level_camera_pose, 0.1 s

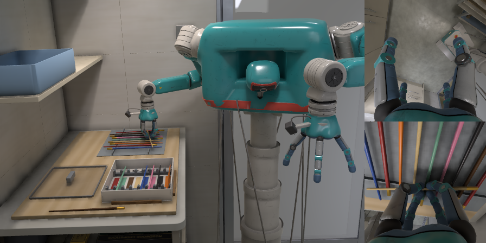R -170 561 1633, -1 100 -1, 57 1 82, 11, tips 0 -12 123, 12 0 123, 0 12 123, -12 0 123. L 305 376 838, 0 100 0, -94 0 35, 126, tips 0 73 123, 73 0 123, 0 -73 123, -73 0 123. Base. Camera 1387, -1 29 96, 100 4 0
R457640658499600499557501582011t500500500i500500500m500500500r500500500 L576594459500600500406500535126t500500500i500500500m500500500r500500500 B500500500

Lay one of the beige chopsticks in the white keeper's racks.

R457640658499600499557501582000t500505500i496500500m500495500r505500500
